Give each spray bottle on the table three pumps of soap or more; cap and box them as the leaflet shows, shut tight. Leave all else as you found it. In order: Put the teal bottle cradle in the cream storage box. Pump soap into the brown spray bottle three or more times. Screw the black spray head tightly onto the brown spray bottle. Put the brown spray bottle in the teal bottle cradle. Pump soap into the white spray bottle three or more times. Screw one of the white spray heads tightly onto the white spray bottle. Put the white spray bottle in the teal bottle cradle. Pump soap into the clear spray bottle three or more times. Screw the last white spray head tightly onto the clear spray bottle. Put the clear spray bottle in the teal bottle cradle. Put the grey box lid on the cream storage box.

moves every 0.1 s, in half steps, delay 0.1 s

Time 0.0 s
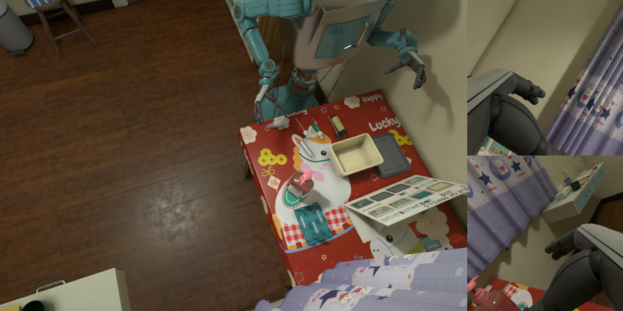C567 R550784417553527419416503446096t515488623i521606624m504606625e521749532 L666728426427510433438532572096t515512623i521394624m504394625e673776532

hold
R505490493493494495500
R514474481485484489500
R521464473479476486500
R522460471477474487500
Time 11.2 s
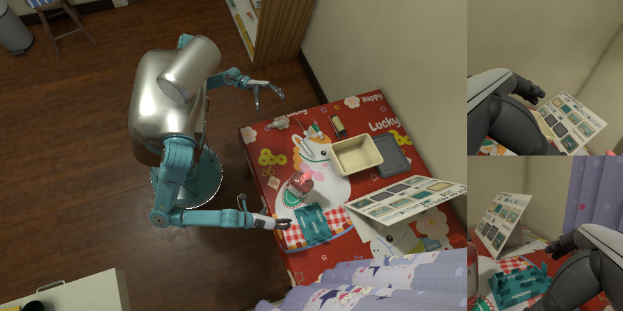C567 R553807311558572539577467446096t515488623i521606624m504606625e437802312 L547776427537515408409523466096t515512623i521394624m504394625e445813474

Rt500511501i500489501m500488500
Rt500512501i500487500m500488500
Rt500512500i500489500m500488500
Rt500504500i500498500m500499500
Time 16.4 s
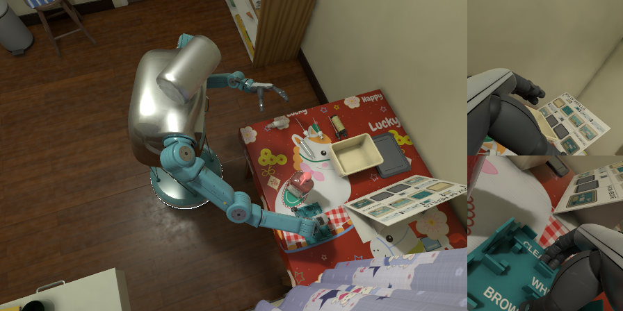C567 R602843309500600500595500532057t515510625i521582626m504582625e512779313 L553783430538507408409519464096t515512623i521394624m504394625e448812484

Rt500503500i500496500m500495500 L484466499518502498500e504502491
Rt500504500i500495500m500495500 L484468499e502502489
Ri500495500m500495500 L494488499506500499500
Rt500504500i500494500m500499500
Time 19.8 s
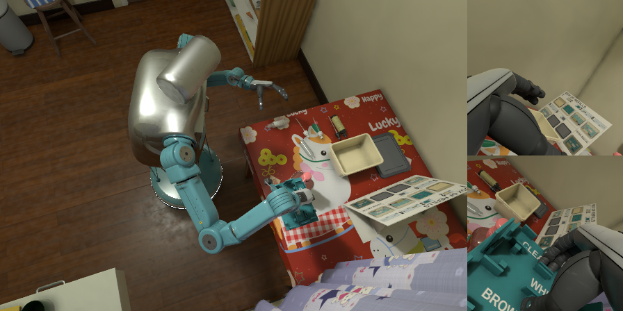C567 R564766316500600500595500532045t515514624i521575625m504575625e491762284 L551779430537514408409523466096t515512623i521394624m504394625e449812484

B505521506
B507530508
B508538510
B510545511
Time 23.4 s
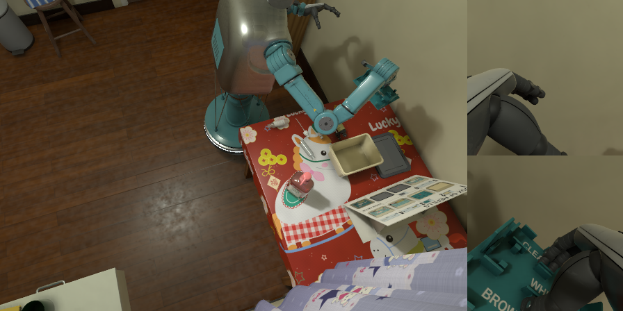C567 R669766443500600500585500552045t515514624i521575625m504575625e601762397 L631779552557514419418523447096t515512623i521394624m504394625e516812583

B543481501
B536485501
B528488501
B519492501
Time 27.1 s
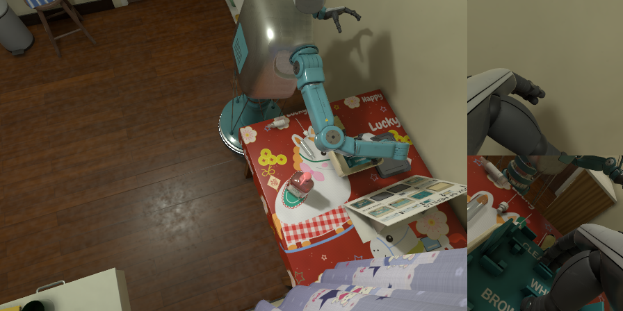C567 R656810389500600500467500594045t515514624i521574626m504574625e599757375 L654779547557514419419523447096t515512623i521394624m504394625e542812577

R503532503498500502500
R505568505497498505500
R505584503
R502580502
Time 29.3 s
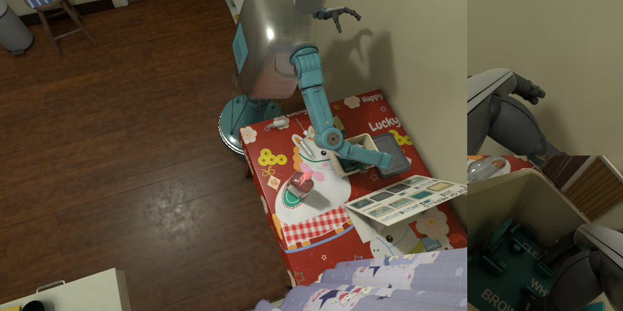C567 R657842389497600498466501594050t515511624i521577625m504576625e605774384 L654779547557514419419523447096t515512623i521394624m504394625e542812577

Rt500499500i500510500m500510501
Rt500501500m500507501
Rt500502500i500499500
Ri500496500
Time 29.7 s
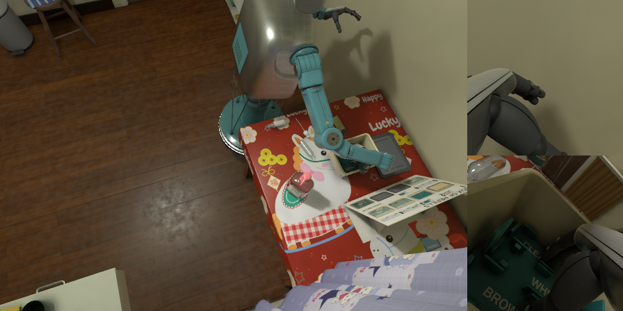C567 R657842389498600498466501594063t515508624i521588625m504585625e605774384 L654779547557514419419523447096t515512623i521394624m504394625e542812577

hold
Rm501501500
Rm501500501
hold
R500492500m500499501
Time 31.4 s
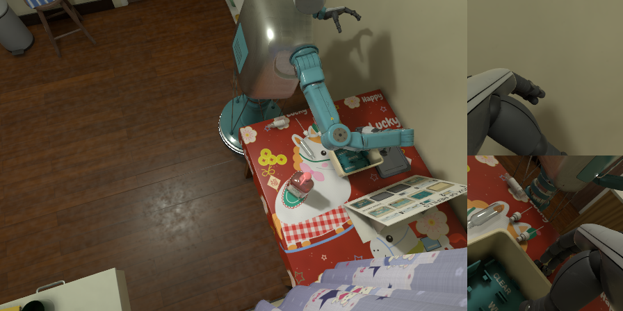C567 R657808396497600493442504581059t515510624i521584625m505584625e606757377 L654779547557514419419523447096t515512623i521394624m504394625e542812577

R496502540495462503500e527506513
R497506542495462503500e528506515
R497506542495464505500e528506516
R495510542495464505500e530506516
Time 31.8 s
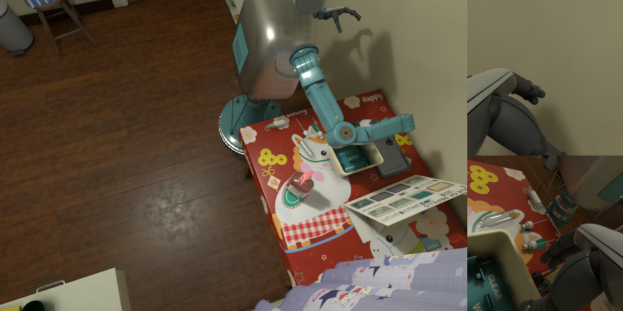C567 R656809404497599488421506562059t515510624i521584625m505584625e612758379 L654779547557514419419523447096t515512623i521394624m504394625e542812577

R493512542495462505500e528506516
R493514544495462505500e531508520
R493514544495464505500e533506521
R491520543495464507500e536506525
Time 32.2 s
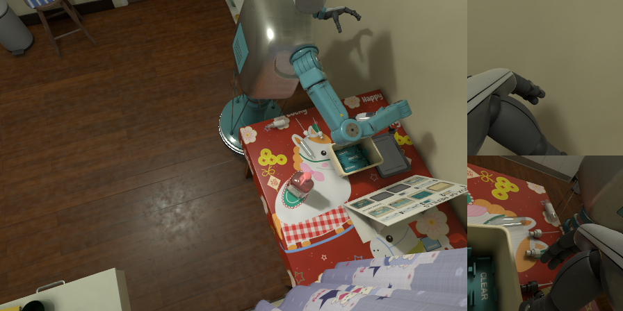C567 R655811413498599483408504538059t515510624i521584625m505584625e618759383 L654779547557514419419523447096t515512623i521394624m504394625e542812577

R491522543495462507500e536502525
R493524542495462507500e537502529
R493526542495464507500e537504531
R492530541498464509500e536508533
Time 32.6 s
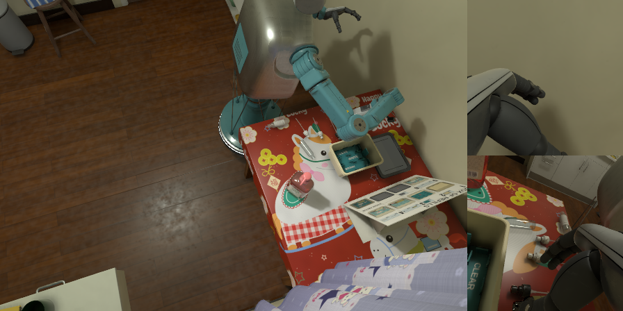C567 R653816422498598478401500511059t515510624i521584625m505584625e626760389 L654779547557514419419523447096t515512623i521394624m504394625e542812576

R492534539498464509500e534510536
R492538537498464509500e535508538
R492542537498462509500e536504541
R493544532498462511500e536502543
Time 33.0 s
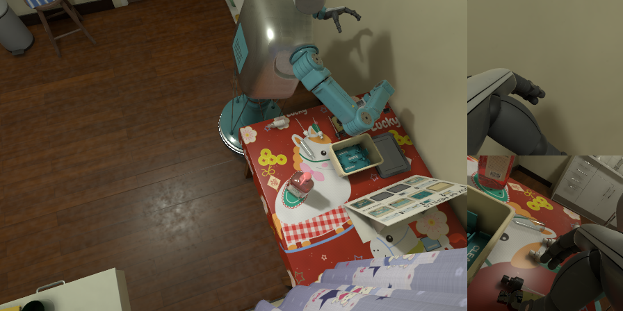C567 R651824430498597476401494484059t515510624i521584625m505584625e633762396 L654779547557514419419523447096t515512623i521394624m504394625e542812577

R492546530500464510500e534502546
R494538522499472506500e526502535
R498518511500486502500e512500518
hold
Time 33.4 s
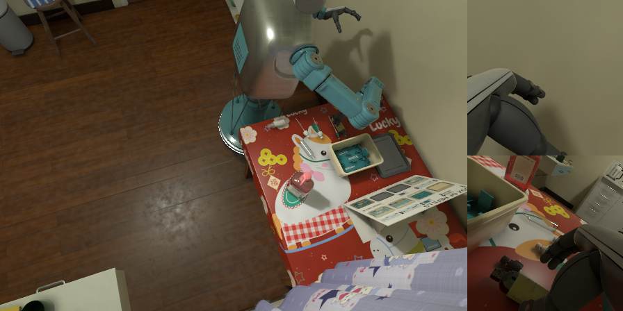C567 R650832435498597474408488462059t515510624i521584625m505584625e640762405 L654779547557514419419523447096t515512623i521394624m504394625e542812577

R500500500
hold
Rt500503500i500497500m500497500
Rt500505500i500495500m500495500
hold
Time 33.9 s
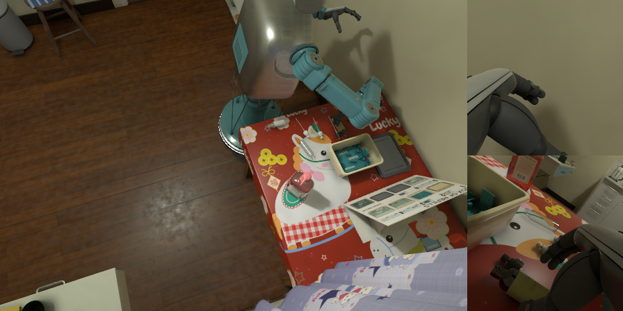C567 R650832435498597475408488462058t515510624i521584625m505584625e640762406 L654779547557514419419523447096t515512623i521394624m504394625e542812577

Ri500498500m500499500
Rt500513498i500492499m500496499
Rt500502500i500498500m500499500
R500504500t500509499i500493499m500496500
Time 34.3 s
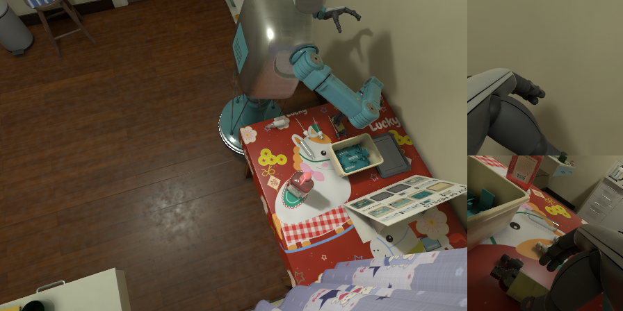C567 R650832435498597475408488462048t515516624i521578625m505580625e640762406 L654779547557514419419523447096t515512623i521394624m504394625e542812577

R497522497t500494501i500503501m500500501e503502505
R496542493i500503500e506502509
R498546490500502500500e504508509
R500538490
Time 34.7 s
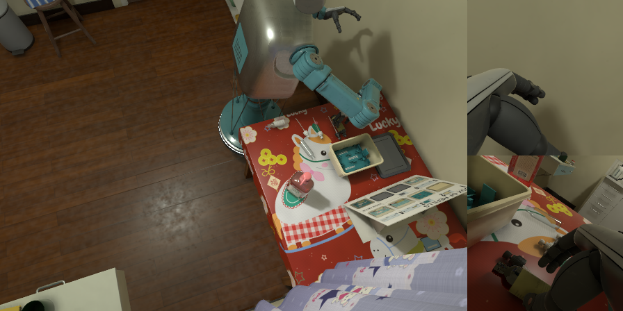C567 R650837435498597475408488462044t515518624i521577626m505578625e641763406 L654779547557514419419523447096t515512623i521394624m504394625e542812577

R499522494
R500508498
hold
hold
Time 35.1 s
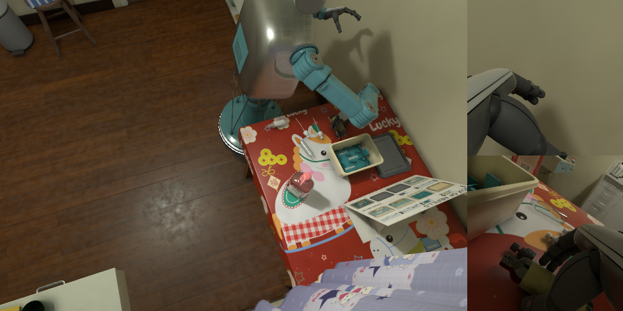C567 R650842433497597475408488463048t515515624i521578625m505578625e641764407 L654779547557514419419523447096t515512623i521394624m504394625e542812577

hold
Rt500506500i500495500m500495500
hold
Rm500495500
Rt500505500i500496500m499495500
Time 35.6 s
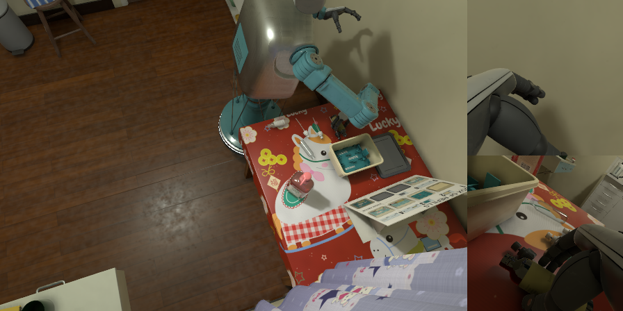C567 R650842433497597475408488463041t515519625i521575625m505574625e641764407 L654779547557514419419523447096t515512623i521394624m504394625e542812577

Rt499500500i500496500m499495500
Rt500499500i500496500m500498500
Ri500495500m500501500
Rt500501500i501500500m500499500
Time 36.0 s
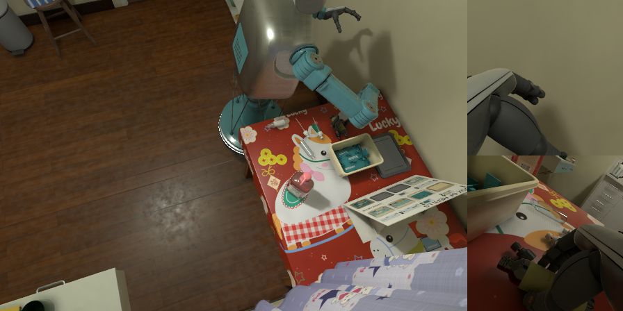C567 R650842433497597475408488463035t515520625i521571625m504570626e641764407 L654779547557514419419523447096t515512623i521394624m504394625e542812577

Rt501509498i500496499m500497499
Rt501511498i500496499m500496499
Rt501511498i500494499m500496499
Ri500493499m500496499
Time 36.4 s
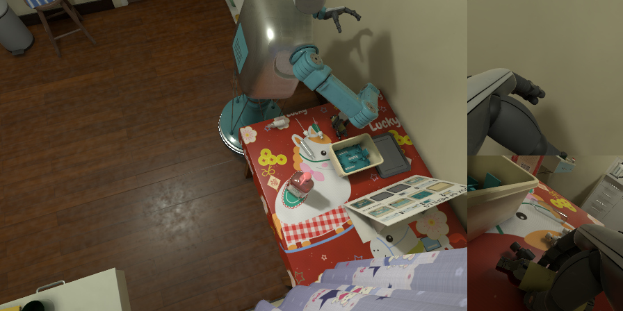C567 R650842433497597475408488463032t515522624i521570625m504569625e641764407 L654779547557514419419523447096t515512623i521394624m504394625e542812577

Rt500510498i500492498m500495498
Rt501511498i499491498
Rt501513498m500494499
hold
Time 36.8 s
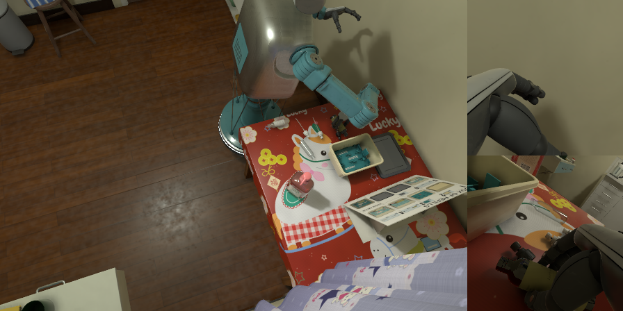C567 R650842433497597475408488463031t515523624i521569625m504569625e641764407 L654779547557514419419523447096t515512623i521394624m504394625e542812577

Rt501515497i500491498m500494499
Rt502516496i500489497m500492497
R500490500t502517496i500488497
R500468500t502518496i500487497
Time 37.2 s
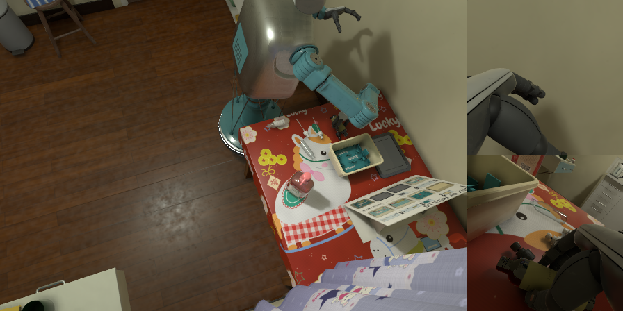C567 R650842433497597475408488463030t515524624i521569625m504568625e641764407 L654779547557514419419523447096t515512623i521394624m504394625e542812577

R495450503t501519495m501492498e506462489
R486444511t501520495m501492498e510456492
R468456523t501521494i499487496e512460499
R447480538t501522494m500491497e510486508
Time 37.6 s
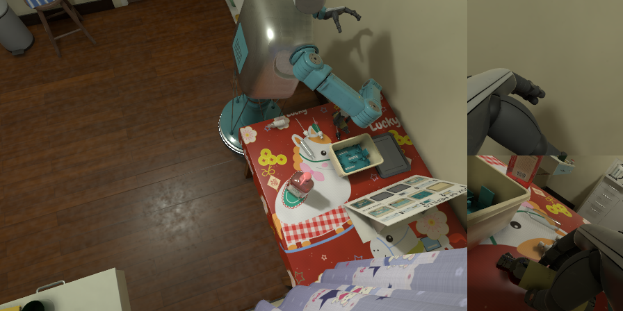C567 R648833434498597475408488463029t516524624i521567625m504568625e642758405 L654779547557514419419523447096t515512623i521394624m504394625e542812577

R446496536t501523493i499486496e506502511
R469502519t501524493m500490497
Rt501525492i500485495
hold
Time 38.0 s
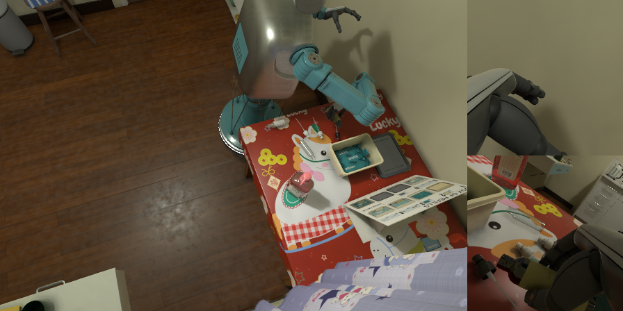C567 R639830441498597475408488463028t516524624i521567625m504567625e643756406 L654779547557514419419523447096t515512623i521394624m504394625e542812577

Rt501527492i500483495m501490496
Rt502528491m501489496
hold
Rt502530490i498482494 B500500496
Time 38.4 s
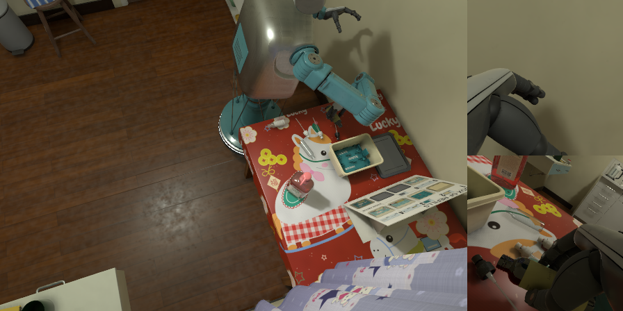C567 R639831441498597475408488463028t515524624i522567625m504567625e643756406 L654779547557514419419523447096t515512623i521394624m504394625e542812577

B499500489
R500500500t503532489i499481493m500488495 B499500481
B500500474
Rt503533488i500479493m500487495 B500501467
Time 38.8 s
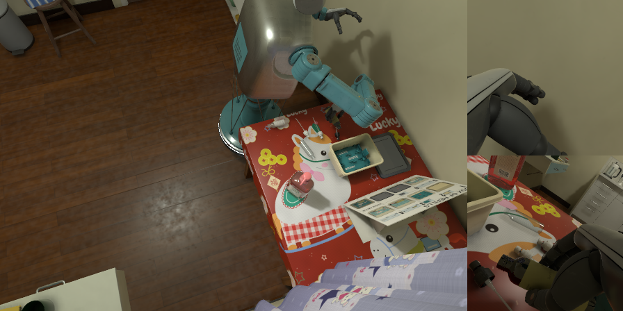C567 R637830438497597475407488466027t515525624i521567625m504567625e640756403 L655779543554514417417523449096t515512623i521394624m504394625e544812577

Rt503534487 B500501460
Rt503535486i498479492m501487495 B500500454
B499500448
Rt504536485i498477491m501486494 B499501442
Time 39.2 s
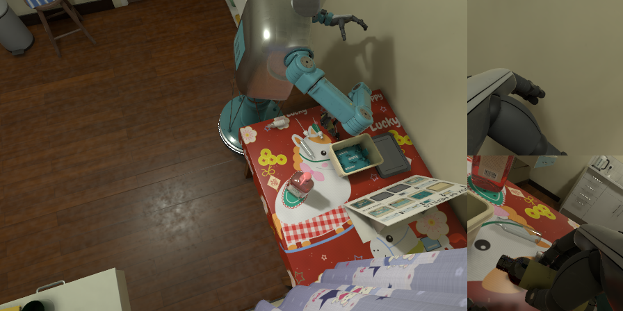C567 R629830427494597475403488477027t515525624i522567625m504567625e628756393 L659779530544514411412523459096t515512623i521394624m504394625e553812576

B499501437
B500501433
B500500429
B499500425
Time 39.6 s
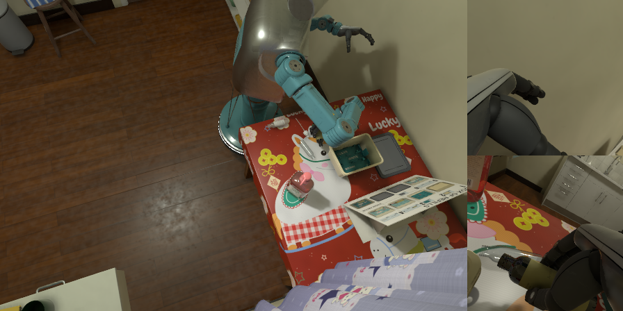C567 R613830413489597477401488496026t516526624i519567625m504566625e605756380 L663779509527514405405523477096t515512623i521394624m504394625e567812574

B499501422
B499501420
Rt501536485i501476491 B500501419
B500501418
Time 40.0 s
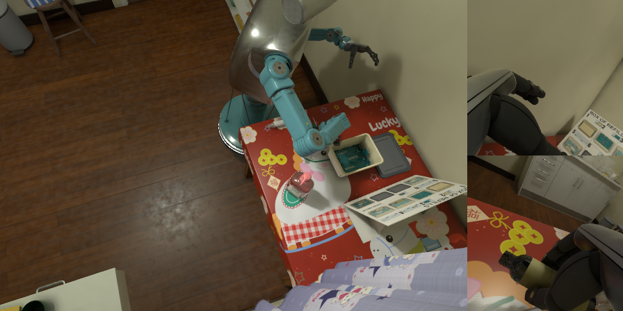C567 R590830400484597480403488519026t516526624i519567625m504566625e575756369 L661779481503514401403523500096t515512623i521394624m504394625e583812567

B499501417
B499500418
B499500419
B499501421
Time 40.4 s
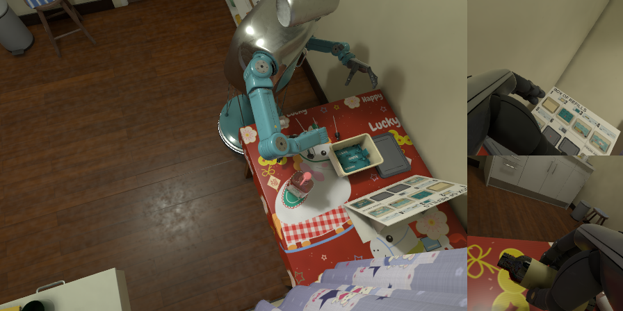C567 R563830392480597485411488543026t514526624i522567625m504567625e540756366 L652779453479514403406523524096t515512623i521394624m504394625e599812555

B499501423
B500501426
B500501430
B499500434
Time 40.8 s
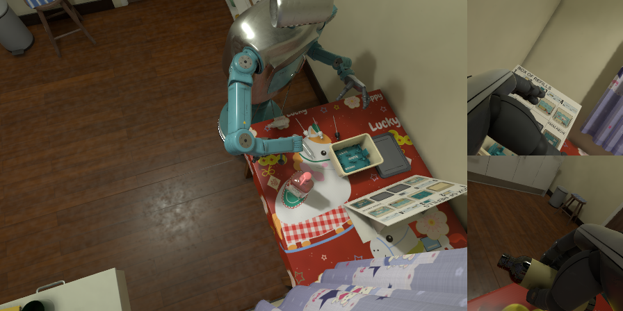C567 R537830391477597490423488563026t514526624i522567625m504567625e509756371 L637779429456514411414523546096t515512623i521394624m504394625e610812541

B499500439
B500501444
B500501450
B500500456
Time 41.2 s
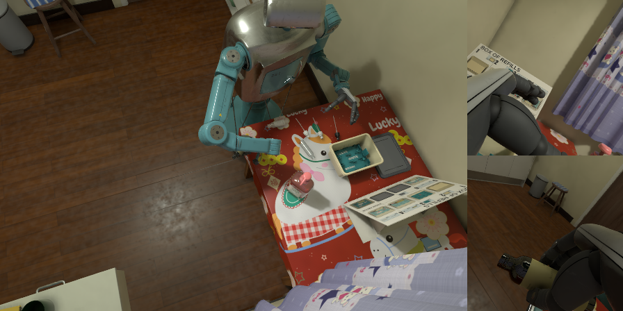C567 R516831395475597495437488576026t514526624i522567625m504567625e484756381 L621779413440514421424523561096t515512623i521394624m504394625e616812529

Rt505536486 B499500463
B499500469
B500500476
B500500484
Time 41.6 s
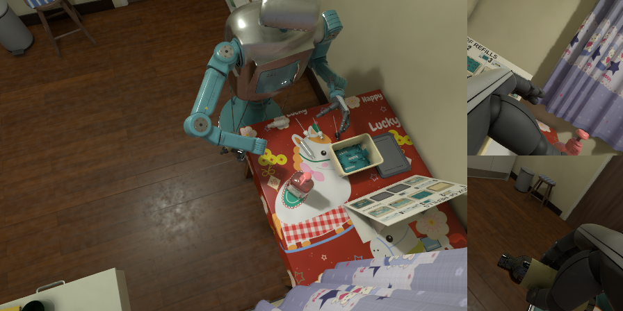C567 R503831399475597498446488583026t515526624i522567625m504567625e470756389 L610779405431514429432523570096t515512623i521394624m504394625e618812520

B500500491
hold
hold
hold
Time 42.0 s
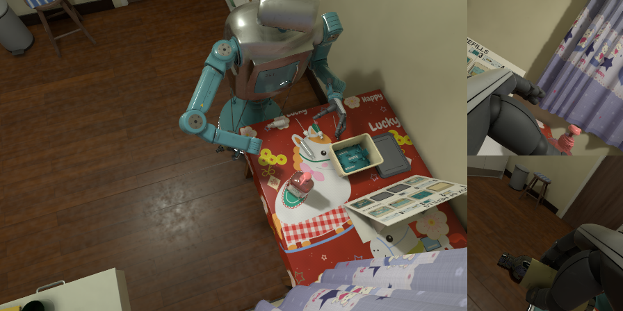C567 R500830401475597498449488585026t515526624i522567625m504567625e467756392 L607779403429514431435523572096t515512623i521394624m504394625e619812518

hold
R518490478494486499500 Lt500498501i500502501m500502500
R533480456489470498500e542478479 Lt500493501i500507501m500508500
R542474446487462497500e552464475 Lt500489501i500511501m500512500
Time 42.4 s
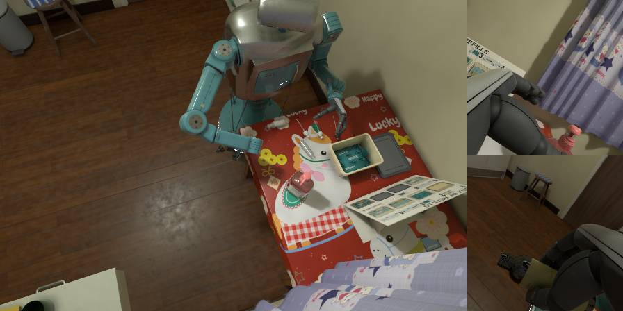C567 R501830399475597496446489583026t515526624i522567625m504567625e468756391 L607779403429514431434523572096t515512623i521395624m504394625e619812518

R540476446485462497500e549466479 Lt500488501i500513500m500512500
R538478449485464497500e545462482 Lt500488500i500511500m500512500
R537480451485464495500e540462485 Lt500488500i500511500m500512500
R535482452484464493500e528470490 Lt500489500i500512500m500512500
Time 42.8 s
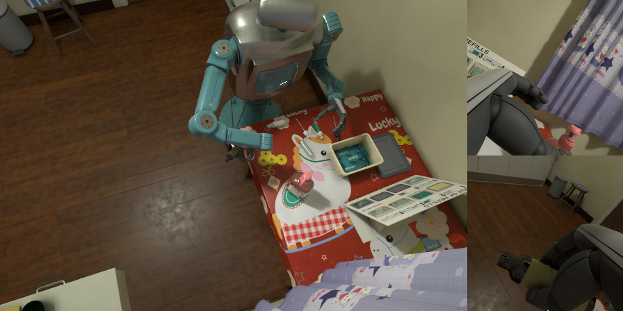C567 R510825387480596480425498566026t515526624i522567625m504567625e479749386 L607779403429514431434523572075t515499625i521409625m504408625e619812518

R533484454484464493500e521478493 Lt500488500i500512500m500512500
R532484456484466493500 Lt500497500i500501500m500501500
R530486459484466493500 Lt501484498i500508499m500505499
R528488461484466491500 Lt500499500i500504500m500504500
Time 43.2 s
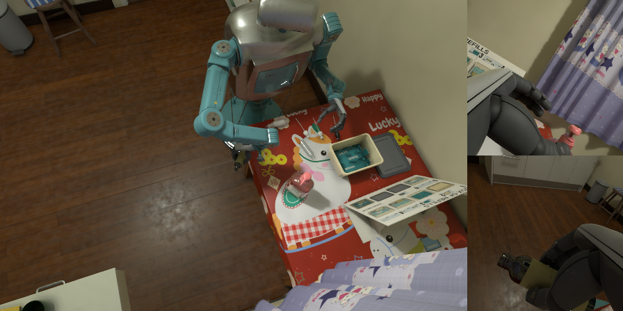C567 R517821377492594466411508545026t515526624i522567625m504567625e484743385 L607779403429514431434523572050t515486625i521422625m504421625e619812518

R527490464484464491500 L501500496500502498500t500497500m500505500
R525490464482466492500 L507494474501508487500t500496500i500503500m500502500
R525492464481466490500 L510488453503514475500t501481496i500511498m500505499
R525494466481466490500 L511488445503516469500t500498500i500502500m500501500
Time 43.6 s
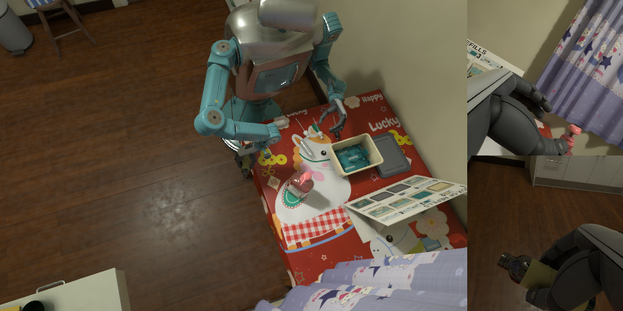C567 R524819368507589455403518519026t515526624i522567625m504567625e484741384 L608779401428517433437525574041t516481624i521426625m504424625e622812515

R524496468481468490500 L507490449503518467500t499505500i500497500
R522496469481468490500 L501494459503518467500t499511502i500493501
R520496469481468488500e475502505 L496498464503516467500
R520496471479468488500 L489502470501516467500
